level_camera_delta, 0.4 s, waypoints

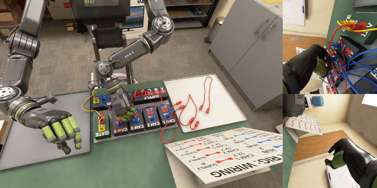R -167 379 83, 50 48 -72, 80 -57 18, 13, tips 15 27 124, 15 67 125, 6 43 74, -10 41 66, -22 39 59. L -16 534 255, 59 81 2, -3 0 100, 0, tips 16 -41 106, 20 -50 108, 6 -45 62, -10 -43 56, -22 -41 51. Base. Camera 625, 4 82 56, 100 -5 0

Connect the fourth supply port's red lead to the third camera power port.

R500500500500500500499t500500500i500500500m500500500r500500500l500500500 L499505501499500503501t503486492i502513491r500500500l500500501 B500500500
